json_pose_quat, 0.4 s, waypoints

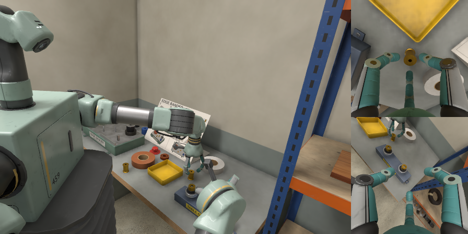R 538 38 1042, 25 78 -57, 95 -30 0, 72, tips 0 -44 147, 38 22 147, -38 22 147. L 500 425 859, 0 0 -100, -37 93 0, 48, tips 0 32 147, 28 -16 147, -27 -16 147. Base. Camera 366 -471 1486, 4 93 -36, 100 -2 5
{"right": {"position": [0.538, 0.038, 1.042], "rotation": [0.273, -0.716, -0.523, -0.374], "gripper": 0.072, "thumb": [0.000, -0.044, 0.147], "index": [0.038, 0.022, 0.147], "middle": [-0.038, 0.022, 0.147]}, "left": {"position": [0.500, 0.425, 0.859], "rotation": [0.001, 0.187, -0.982, 0.001], "gripper": 0.048, "thumb": [0.000, 0.032, 0.147], "index": [0.028, -0.016, 0.147], "middle": [-0.027, -0.016, 0.147]}, "base": [0.000, 0.000, 0.000]}

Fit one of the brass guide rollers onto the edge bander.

{"right": {"thumb": [0.000, -0.044, 0.146]}, "left": {"position": [0.501, 0.427, 0.828], "middle": [-0.028, -0.016, 0.147]}}
